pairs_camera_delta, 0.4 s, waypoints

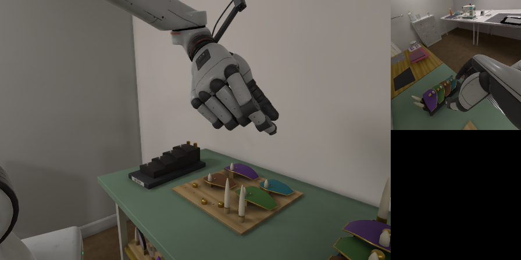R 135 -18 411, 69 72 5, -30 35 -89, 44, tips 22 19 176, 22 107 170, 9 62 105, -14 57 94, -30 55 85. Camera 379, -1 -98 -22

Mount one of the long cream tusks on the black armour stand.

position x=-37 y=+48 z=+75 rotation rx=-3.5 ry=-14.3 rz=+8.7 grip=-16 thumb thumb_x=+1 thumb_y=+11 thumb_z=-18 index index_x=+3 index_y=-13 index_z=-14 middle middle_x=+0 middle_y=-1 middle_z=+1 ring ring_x=+0 ring_y=+0 ring_z=+0 little little_x=+1 little_y=+0 little_z=+0
